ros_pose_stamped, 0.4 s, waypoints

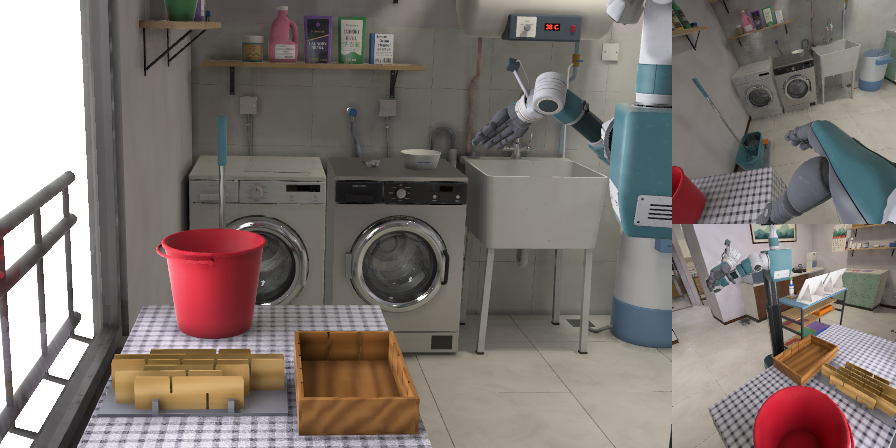R 368 -456 1246, 75 -2 -66, -6 -100 -4, 96, tips 15 -12 123, 21 106 124, 4 106 125, -13 107 122, -28 104 102. Base. Camera 307 1605 1502, 19 -96 -23, -98 -20 2
pose: {position: {x: 0.3679, y: -0.4559, z: 1.2463}, orientation: {x: -0.910, y: 0.037, z: -0.414, w: 0.004}}
gripper: {position: 0.0960}
thumb: {thumb_x: 0.0149, thumb_y: -0.0120, thumb_z: 0.1231}
index: {index_x: 0.0211, index_y: 0.1056, index_z: 0.1243}
middle: {middle_x: 0.0039, middle_y: 0.1063, middle_z: 0.1253}
ring: {ring_x: -0.0126, ring_y: 0.1067, ring_z: 0.1216}
little: {little_x: -0.0281, little_y: 0.1043, little_z: 0.1022}
base: {forward: 0.0000, left: 0.0000, turn_left: 0.000}

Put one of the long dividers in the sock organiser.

pose: {position: {x: 0.3674, y: -0.4562, z: 1.2468}, orientation: {x: -0.910, y: 0.037, z: -0.414, w: 0.004}}
gripper: {position: 0.0673}
thumb: {thumb_x: 0.0138, thumb_y: 0.0133, thumb_z: 0.1252}
index: {index_x: 0.0221, index_y: 0.0901, index_z: 0.1284}
middle: {middle_x: 0.0039, middle_y: 0.0871, middle_z: 0.1263}
ring: {ring_x: -0.0136, ring_y: 0.0874, ring_z: 0.1247}
little: {little_x: -0.0301, little_y: 0.0878, little_z: 0.1095}
